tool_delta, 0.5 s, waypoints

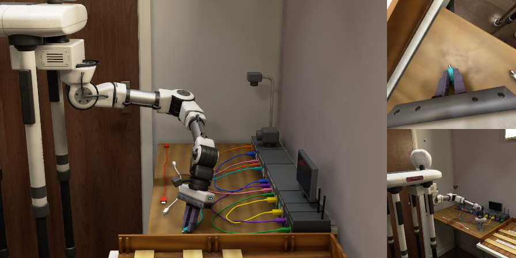R -10 713 1353, -24 94 -25, -72 0 69, 12. Base. Camera 728, 0 28 96, 100 -1 0

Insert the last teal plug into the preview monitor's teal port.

R503500466503500491488 B500500500
